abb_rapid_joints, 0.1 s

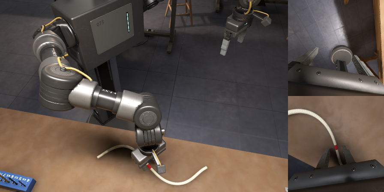R joints 107 21 -122 77 -69 21 150, 614 -244 886, 0 0 -100, -8 -100 0, 40. L joints 132 26 -121 87 -84 37 142, 551 276 1097, 0 0 -100, 0 -100 0, 110. Torso joints 659. Camera 871 -469 1652, -50 42 -76, 67 74 -3
T_ROB_R: MoveAbsJ [107.0,21.4,-121.7,77.3,-68.5,21.1,150.2], vmax, fine, tool0;
T_ROB_R: g_MoveTo 40.1;
T_ROB_L: MoveAbsJ [132.1,26.4,-120.6,86.8,-83.7,37.3,142.2], vmax, fine, tool0;
T_ROB_L: g_MoveTo 110.0;
Set_torso [659.4];

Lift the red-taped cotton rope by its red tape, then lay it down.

T_ROB_R: MoveAbsJ [105.4,21.5,-121.7,77.0,-67.6,19.9,150.1], vmax, fine, tool0;
T_ROB_L: MoveAbsJ [132.1,26.5,-120.6,86.8,-83.7,37.3,142.2], vmax, fine, tool0;
